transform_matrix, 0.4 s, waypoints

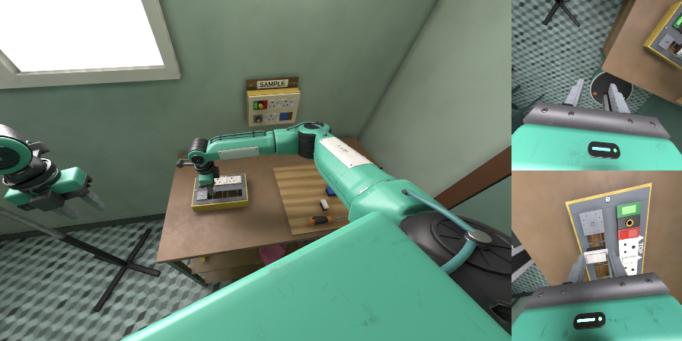R 592 -35 114, -1 0 -100, 95 -30 -1, 43. L 497 279 317, 0 1 -100, -1 -100 -1, 48. Base. Head -24 49. Camera 128 -30 713, 60 -27 -75, -41 -91 0
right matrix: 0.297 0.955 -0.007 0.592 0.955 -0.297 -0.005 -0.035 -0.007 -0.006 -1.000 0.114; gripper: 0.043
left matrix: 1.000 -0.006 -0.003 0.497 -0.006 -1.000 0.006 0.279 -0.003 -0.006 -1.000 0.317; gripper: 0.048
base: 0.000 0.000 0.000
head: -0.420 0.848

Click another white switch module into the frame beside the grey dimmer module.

right matrix: 0.297 0.955 -0.001 0.599 0.955 -0.297 -0.001 -0.016 -0.002 -0.001 -1.000 0.105; gripper: 0.033
left matrix: 1.000 -0.006 -0.003 0.497 -0.006 -1.000 0.006 0.279 -0.003 -0.006 -1.000 0.316
head: -0.418 0.849
